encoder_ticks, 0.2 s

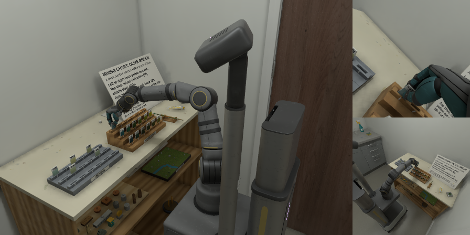R joints 60 24 66 92 -37 35 20, 587 -44 898, 14 1 -99, 99 -5 14, 1, tips 12 33 104, 18 45 105, 4 46 105. Torso joints 348. Base. Camera -280 794 1535, 47 -75 -46, -86 -51 -3
2730,2326,2801,3098,1632,2443,2279,1,12,33,104,18,45,105,4,46,105,348,0,0,2048

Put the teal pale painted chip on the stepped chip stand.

2730,2326,2802,3098,1632,2443,2279,5,12,30,104,18,49,105,4,51,105,348,0,0,2048
